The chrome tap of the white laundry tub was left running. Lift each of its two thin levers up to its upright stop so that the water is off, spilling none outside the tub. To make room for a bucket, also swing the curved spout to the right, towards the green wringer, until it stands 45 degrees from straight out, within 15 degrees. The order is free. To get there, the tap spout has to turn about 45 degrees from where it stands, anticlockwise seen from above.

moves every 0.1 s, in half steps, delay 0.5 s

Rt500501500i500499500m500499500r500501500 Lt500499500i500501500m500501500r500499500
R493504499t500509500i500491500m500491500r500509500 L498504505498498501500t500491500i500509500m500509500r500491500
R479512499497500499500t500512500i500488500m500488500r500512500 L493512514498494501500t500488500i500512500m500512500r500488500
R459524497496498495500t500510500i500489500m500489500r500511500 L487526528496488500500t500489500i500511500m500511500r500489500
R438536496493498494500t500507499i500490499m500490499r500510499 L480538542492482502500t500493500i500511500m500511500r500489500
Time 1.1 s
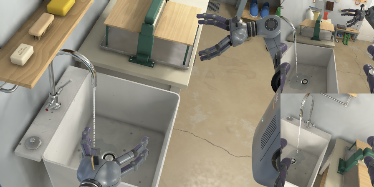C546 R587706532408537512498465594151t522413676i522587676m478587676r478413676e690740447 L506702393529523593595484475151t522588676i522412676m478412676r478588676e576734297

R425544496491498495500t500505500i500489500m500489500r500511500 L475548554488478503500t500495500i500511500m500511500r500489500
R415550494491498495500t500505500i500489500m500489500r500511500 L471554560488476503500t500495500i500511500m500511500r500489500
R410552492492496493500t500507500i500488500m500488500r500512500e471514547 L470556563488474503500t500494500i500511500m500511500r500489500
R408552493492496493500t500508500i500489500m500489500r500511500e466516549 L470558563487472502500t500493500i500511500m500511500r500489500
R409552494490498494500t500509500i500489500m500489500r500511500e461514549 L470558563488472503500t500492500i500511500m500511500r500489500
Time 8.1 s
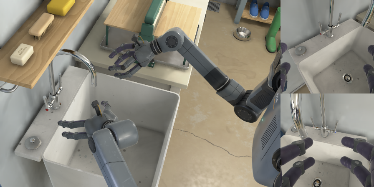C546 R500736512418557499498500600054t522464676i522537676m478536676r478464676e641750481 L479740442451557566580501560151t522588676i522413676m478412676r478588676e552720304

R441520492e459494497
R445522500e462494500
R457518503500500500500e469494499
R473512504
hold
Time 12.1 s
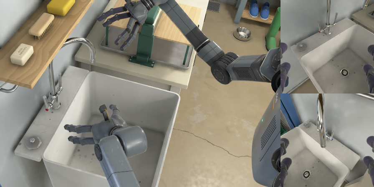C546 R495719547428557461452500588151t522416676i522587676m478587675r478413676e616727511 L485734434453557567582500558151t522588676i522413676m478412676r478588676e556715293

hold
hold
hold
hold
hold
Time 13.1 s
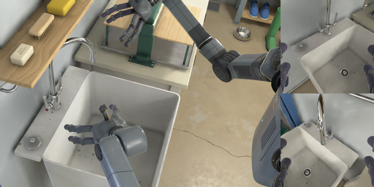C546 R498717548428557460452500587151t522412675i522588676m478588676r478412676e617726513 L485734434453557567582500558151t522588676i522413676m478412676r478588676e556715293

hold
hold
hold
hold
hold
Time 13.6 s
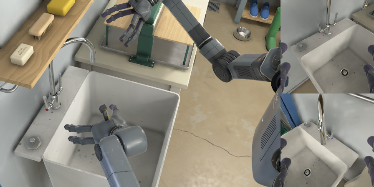C546 R498717548428557460452500587151t522412675i522588676m478588676r478412676e617726513 L485734434453557567582500558151t522588676i522413676m478412676r478588676e556715293

hold
hold
hold
hold
hold
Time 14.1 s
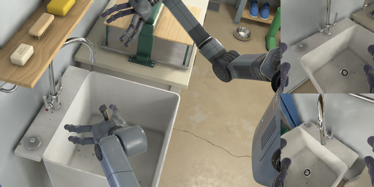C546 R498717548428557460452500587151t522412675i522588676m478588676r478412676e617726513 L485734434453557567582500558151t522588676i522413676m478412676r478588676e556715293

done
